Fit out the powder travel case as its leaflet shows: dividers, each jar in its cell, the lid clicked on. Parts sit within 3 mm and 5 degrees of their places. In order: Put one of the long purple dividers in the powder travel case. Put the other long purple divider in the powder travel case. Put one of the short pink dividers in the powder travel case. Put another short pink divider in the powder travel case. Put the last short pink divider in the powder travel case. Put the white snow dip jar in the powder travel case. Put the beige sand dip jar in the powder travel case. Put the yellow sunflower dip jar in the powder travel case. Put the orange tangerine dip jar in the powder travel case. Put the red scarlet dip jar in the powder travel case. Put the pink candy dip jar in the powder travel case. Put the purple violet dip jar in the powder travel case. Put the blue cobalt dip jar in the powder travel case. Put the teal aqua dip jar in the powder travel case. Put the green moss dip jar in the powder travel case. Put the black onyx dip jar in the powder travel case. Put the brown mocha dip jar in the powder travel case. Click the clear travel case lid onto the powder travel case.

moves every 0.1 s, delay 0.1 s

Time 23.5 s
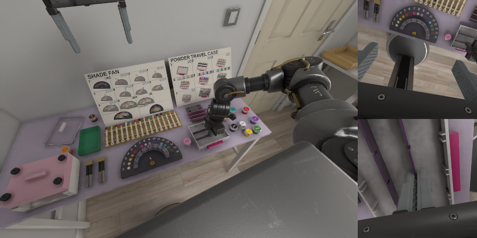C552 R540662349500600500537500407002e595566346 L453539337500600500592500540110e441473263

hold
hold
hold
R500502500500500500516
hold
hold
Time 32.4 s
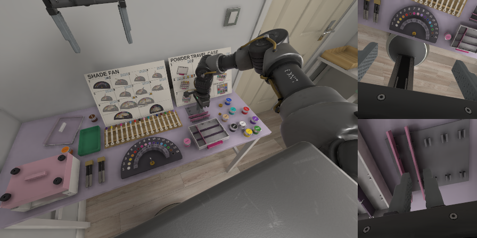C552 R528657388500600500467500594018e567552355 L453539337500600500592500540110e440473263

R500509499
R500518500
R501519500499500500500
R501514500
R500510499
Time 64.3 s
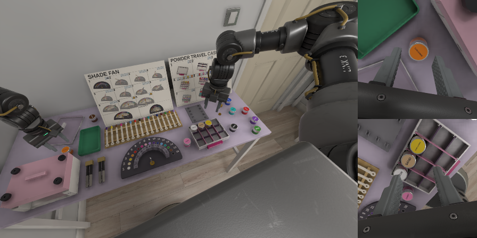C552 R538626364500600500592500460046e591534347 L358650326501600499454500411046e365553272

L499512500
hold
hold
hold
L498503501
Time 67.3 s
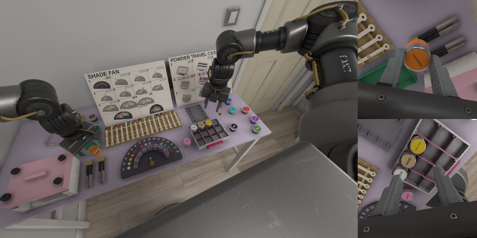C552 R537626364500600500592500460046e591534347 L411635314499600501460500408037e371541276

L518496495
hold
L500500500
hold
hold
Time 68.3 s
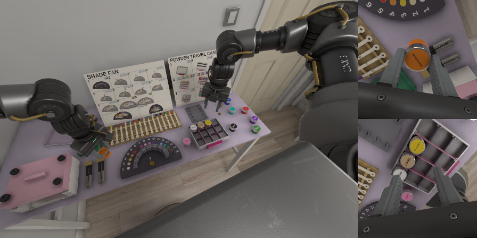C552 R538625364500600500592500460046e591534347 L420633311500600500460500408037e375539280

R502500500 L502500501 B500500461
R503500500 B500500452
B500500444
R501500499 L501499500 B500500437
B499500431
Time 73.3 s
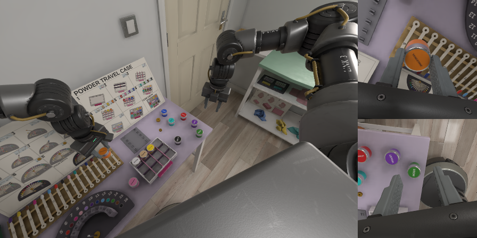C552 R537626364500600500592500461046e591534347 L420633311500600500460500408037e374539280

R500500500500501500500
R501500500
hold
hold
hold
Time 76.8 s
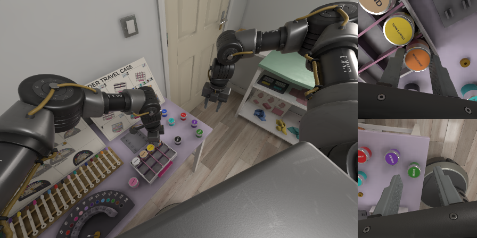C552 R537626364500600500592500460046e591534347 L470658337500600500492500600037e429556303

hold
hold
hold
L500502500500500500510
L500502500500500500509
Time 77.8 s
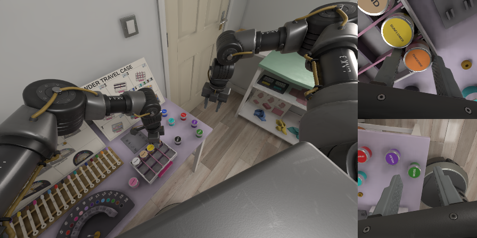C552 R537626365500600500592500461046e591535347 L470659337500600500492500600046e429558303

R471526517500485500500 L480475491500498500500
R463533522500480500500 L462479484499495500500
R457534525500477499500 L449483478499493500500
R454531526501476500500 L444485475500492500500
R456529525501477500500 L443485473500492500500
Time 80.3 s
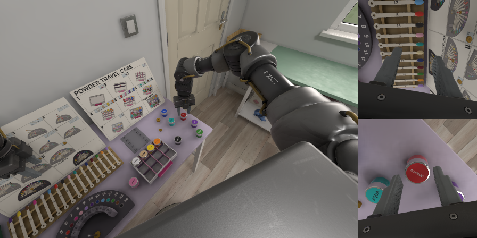C552 R505658384500600500598500520046e548554356 L371626292500600500446500584046e349531241

R501510500500500500482
R500504500
hold
hold
R500498500
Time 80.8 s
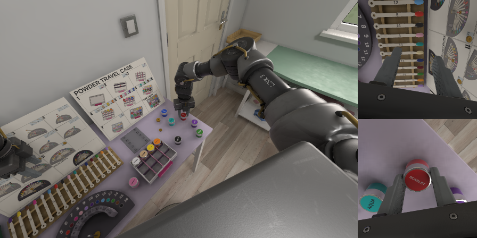C552 R505662384500600500598500520037e547557355 L371626292500600500446500584046e349531241

R500486500
R499473499500499500500
R494463489500494500500
R487461476500488500500
R478469462500481500500
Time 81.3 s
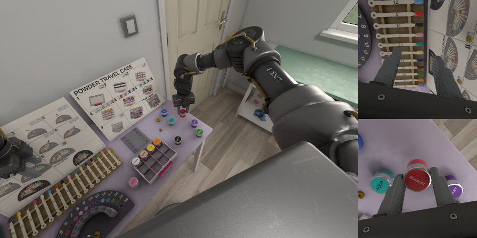C552 R503651380499600501597500526037e549551356 L371626292500600500446500584046e349531241

R471480451499475500500
R467488446499472499500e474484496
R467490446499472499500
R467493445500471500500
R467496444500471501500
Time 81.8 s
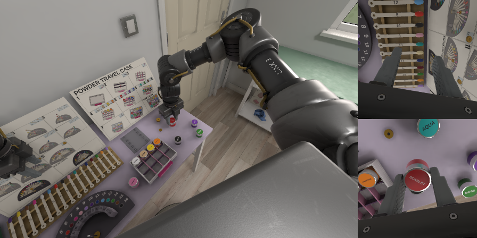C552 R488641355500600500574500567037e541540354 L371626292500600500446500584046e349531241

R467500444500471500500
R466502444499472500500
R466505445499472500500e452501483
R467508445500472500500
R468511446500472500500
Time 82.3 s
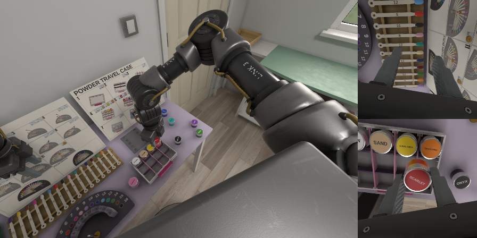C552 R470643325500600500530500595037e519540348 L371626292500600500446500584046e349531241

R470513449500474500500
R476512460500479500500
R483512470500485500500
R491507485500492501500
hold
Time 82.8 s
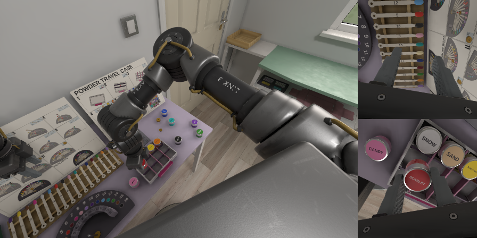C552 R457649304500600500492500600037e497545336 L371626292500600500446500584046e349531241

R501500500
R501500500
R500501500
R500509500
R500518500499500499500
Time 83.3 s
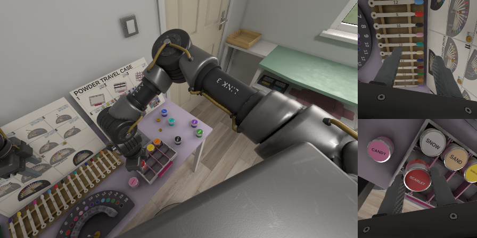C552 R457650304499600500492500600037e496546335 L371626292500600500446500584046e349531241

R500520500
R500517500
R500513500e502516501
R500509500e505517503
R501505500
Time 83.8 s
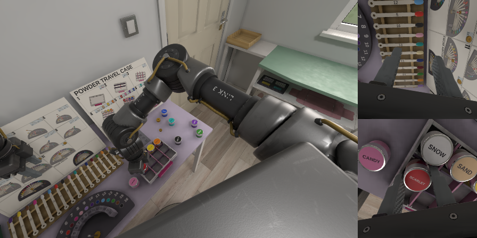C552 R457659304500600499492501600037e496554335 L371626292500600500446500584046e349532241

hold
hold
hold
R500501500500500500510
R500501500500500500509
hold
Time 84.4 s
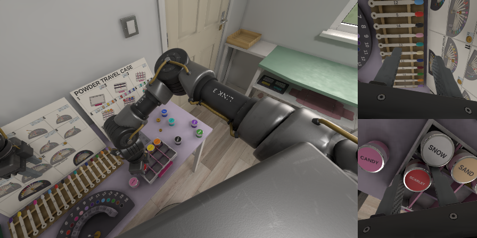C552 R457660304500600500492500600047e497557335 L371626292500600500446500584046e349532241

hold
R500493500
R500481500
R495478490500497500500
R485488472500490500500
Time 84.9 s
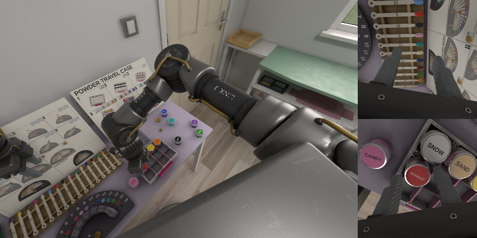C552 R456655304500600500491500600046e497554336 L371626292500600500446500584046e349532241

R480501462500486500500
R481509466500488500500e479519479
R488510479500493500500e487519486
R496506492500497500500e495510494
hold
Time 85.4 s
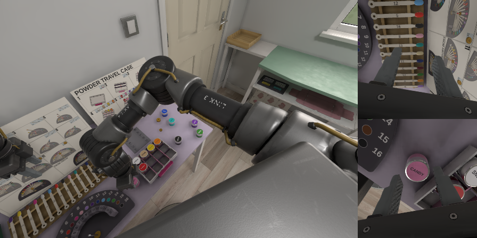C552 R449656289500600500474501597046e487557327 L371626292500600500446500584046e349531241

hold
hold
R499508499
R499516500e500518498
R500516500e503520500
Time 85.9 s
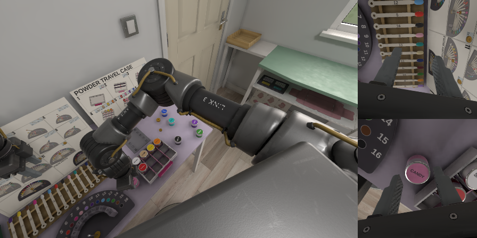C552 R448658289500600500474500596046e487558326 L371626292500600500446500584046e349531241

R501510500500500501482e504517501
R501504500
hold
hold
hold
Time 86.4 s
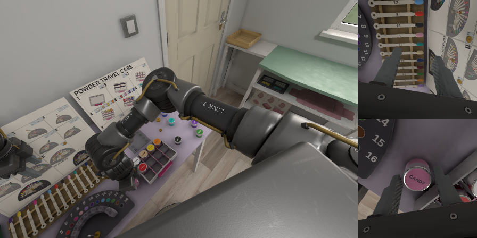C552 R448662289499600500474500596046e488565326 L371626292500600500446500584046e349531241

R500500500
hold
hold
R500496500
R500479500
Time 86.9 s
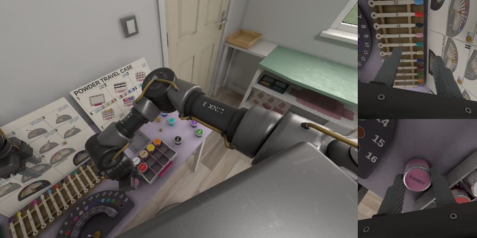C552 R448662289499600500474500596037e488565326 L371626292500600500446500584046e349531241

R502462503
R511465516500504500500
R521478531500507499500
R529490543500510499500
R531498546500510500500
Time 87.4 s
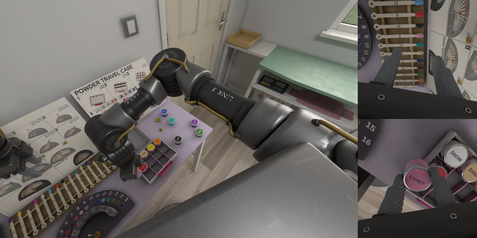C552 R454648298500600500480500598037e494555333 L371626292500600500446500584046e349531241

R526503539500509500500
R518505526500506500500
R509503513500503500500
R503501504
hold
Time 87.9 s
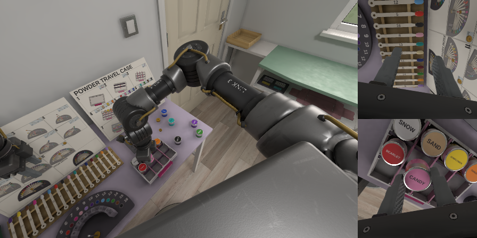C552 R464650312499600500492500600037e509555344 L371626292500600500446500584046e349531241

R500500500
R500501500
R500508500
R500516500500501499500
R500519500
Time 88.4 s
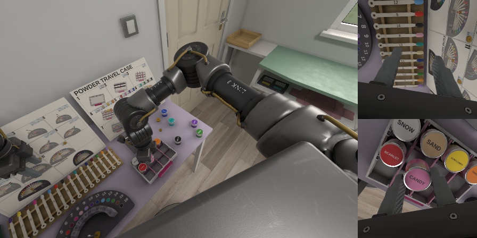C552 R464652312500600500492500600037e509556344 L371626292500600500446500584046e349531241

R500517500500500500500
R500514499
R500510499
R500505500
hold
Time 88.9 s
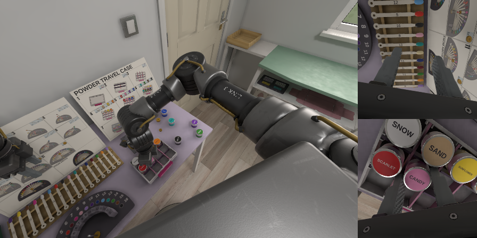C552 R464659312500600500492500600037e508562343 L371626292500600500446500584046e349531241

hold
R501501500500500500510
R501501500500500500509
hold
hold
R500493500
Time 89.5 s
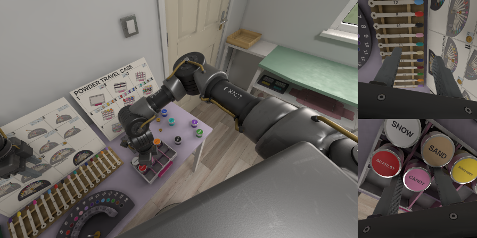C552 R464660312500600500492500600046e509563343 L371626292500600500446500584046e349531241

R500481500
R508476508500499500500
R522480522500497500500
R535487535500495500500
R541492542500494500500
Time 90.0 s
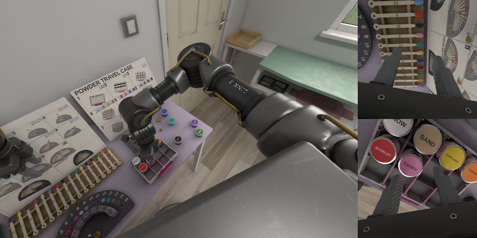C552 R468652317500600500490500600046e514556347 L371626292500600500446500584046e349531241

R543495544500493500500e551487518
R544496544500493500500e553487514
R543496543500494499500
R543499544500494499500
R544502545500493500500
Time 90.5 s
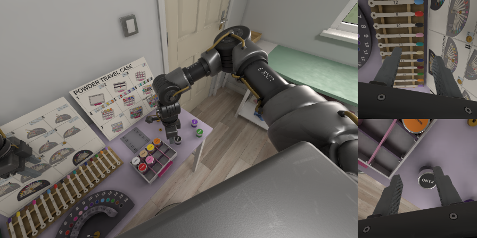C552 R490648339500600500478500598046e541549355 L371625292500600500446500584046e349531241

R543505543500493500500
R543508544500494500500
R543511544500494500500e535501498
R536513536500494500500
R526514527501496500500
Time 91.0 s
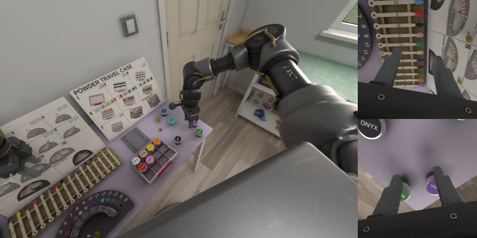C552 R513651362500600499467501594046e564549355 L371625292500600500446500584046e349531241

R516512515501498500500
R506505506
hold
hold
hold
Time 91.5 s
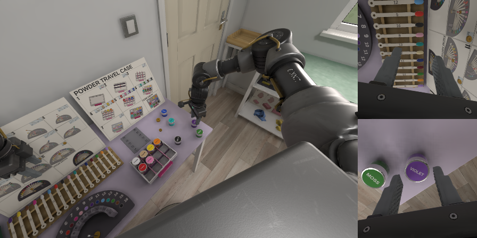C552 R521656370500600500463500593046e569551355 L371626292500600500446500584046e349531241

R500500500
R500501500
R500509500
R499516500
R499516499
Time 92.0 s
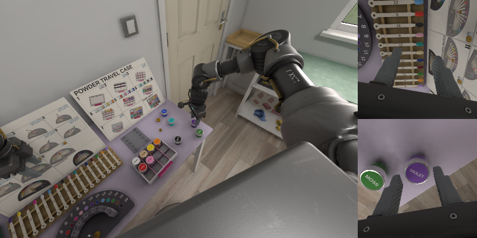C552 R521659370500600500463500593046e568552355 L371626292500600500446500584046e349531241

R500509500500500500482
R501504500
R500501500
hold
R500498500
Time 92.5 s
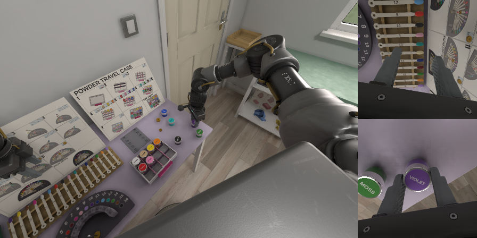C552 R520662370500600500463500593037e567556355 L371626292500600500446500584046e349531241

R500486500
R498473499
R490464490500501500500
R479463478499503500500
R466472466499506499500
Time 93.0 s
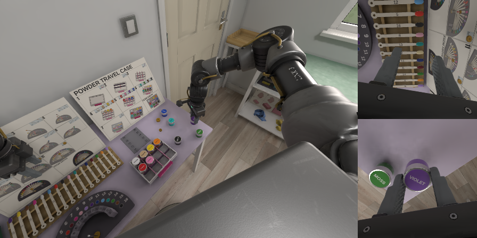C552 R518651367499600500464499593037e568550355 L371626292500600500446500584046e349531241

R457484458500508499500e464490503
R453493454500508500500
R453496453500508500500
R454500452499508500500
R454502453500508500500
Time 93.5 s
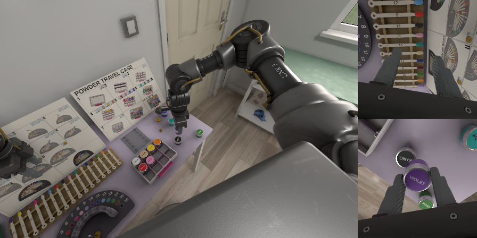C552 R495645345500600500478500597037e550546356 L371627292500600500446500584046e349532241

R454506454500508500500
R455509455500508500500e444511486 Le500500499
R463510464500506501500e455511486
R474510474500504501500e467509488
R488506487e485505494
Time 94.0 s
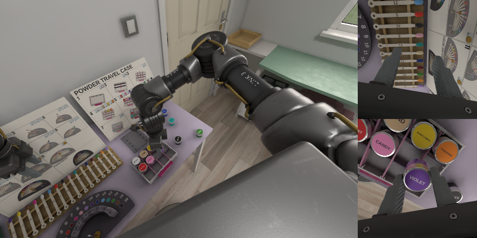C552 R474648323500600500490500600037e522551350 L371626292500600500446500584046e350531241

R497502495e495504498
R500500499499500500500e500501500
Re500500500
hold
R501501500
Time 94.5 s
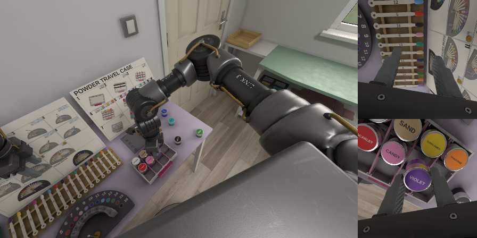C552 R471649321500600499492501600037e518553348 L371626292500600500446500584046e349531241

R501508501
R501516501
R500519500
R500517500501501500500
R500514500
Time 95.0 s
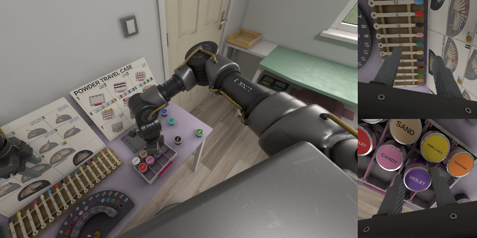C552 R471656321500600499492501600037e517557348 L371626292500600500446500584046e349531241

R500510500
R500505500
hold
hold
R500501500500500500510
R500501500500500500509
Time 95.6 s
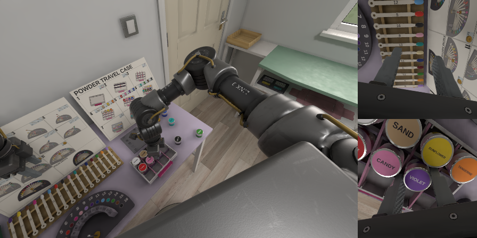C552 R471659321500600500492500600037e517561347 L371626292500600500446500584046e349531241

hold
R500500500
R500493500
R500480500
R501476512500505502500
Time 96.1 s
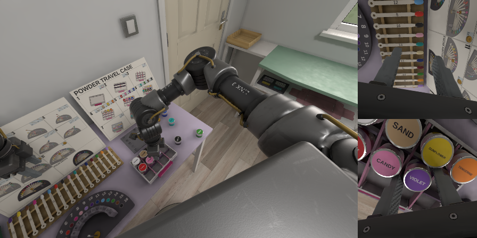C552 R471659321500600500492500600046e517560347 L371626292500600500446500584046e349531241

R502482532500516504500
R503490550500525506500
R503494560501529507500
R503496564502531506500
R502497563502531505500
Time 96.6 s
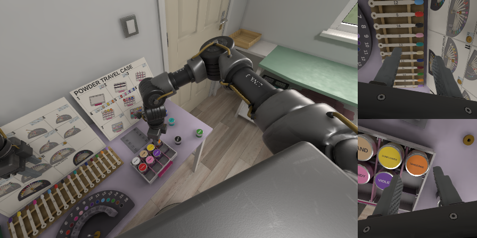C552 R472650339493600502524500597046e530555352 L371626292500600500446500584046e349531241

R503499563502531504500
R504502563502531502500
R504506562501531501500
R504509562501531500500
R504511554501527500500
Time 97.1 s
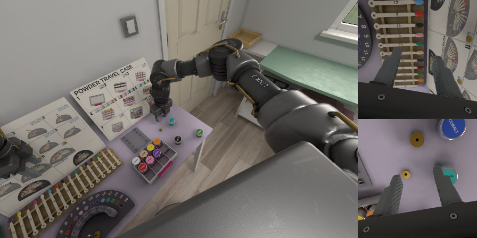C552 R474651373491599509572501569046e534558353 L371626292500600500446500584046e349531241

R503513539501520500500
R501510524501512500500
R500505510
hold
hold
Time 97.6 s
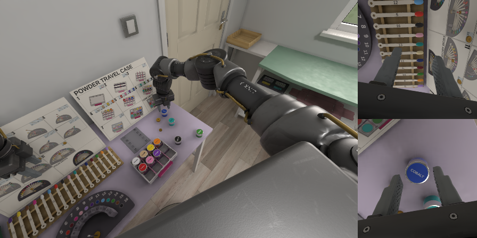C552 R475656391494599512590500543046e526563350 L371626292500600500446500584046e349531241

hold
hold
R499509500
R499517499501500500500
R500517499
